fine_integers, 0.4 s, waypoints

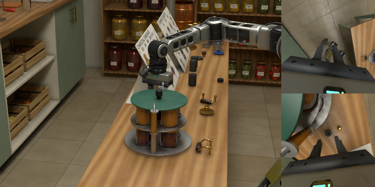R 486 -337 91, 0 0 -100, 79 -61 0, 42. L 268 390 273, 0 0 -100, 57 -82 0, 30. Base. Camera 829 1324 774, -15 -92 -36, -99 16 1
48557,-33728,9132,-28163,-13864,-25,4212,26799,38977,27270,29974,9386,-33,3046,0,0,0

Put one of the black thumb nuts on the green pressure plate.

48584,-33955,1663,-28214,-13778,9,4212,26799,38984,27258,29972,9381,-25,3046,2,0,-2
